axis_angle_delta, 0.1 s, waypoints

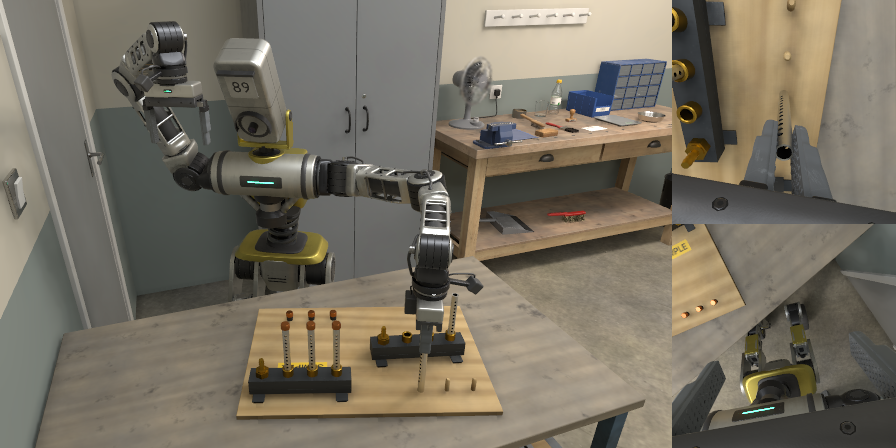R 324 -108 473, 0 0 -100, 0 -100 0, 110. L 532 449 135, 0 0 -100, 100 1 0, 13. Base. Camera 1322 394 770, -89 -14 -43, -15 99 -1

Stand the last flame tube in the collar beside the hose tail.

right position: 0.0 0.0 0.0
left position: 0.0 0.0 0.9; rotation: 0.44 -0.64 -0.64 0.7; gripper: 0.0
base: 0.0 0.0 0.0
